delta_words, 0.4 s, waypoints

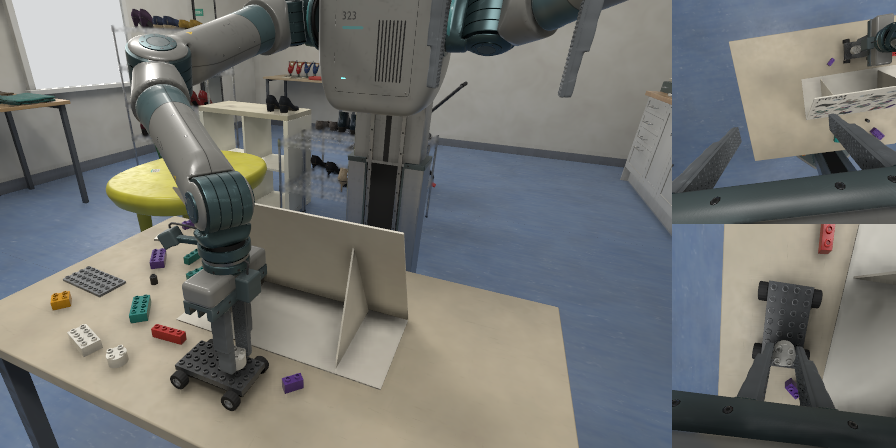R -142 449 471, 0 100 0, 39 0 92, 30. L 181 33 466, 0 100 0, -92 0 39, 128. Base. Camera 1249, 1 42 91, 100 -3 0

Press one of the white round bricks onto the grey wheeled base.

R right 2 down 5 near 1 cw 1 close 17 L right 0 tipaway 0 B500500500
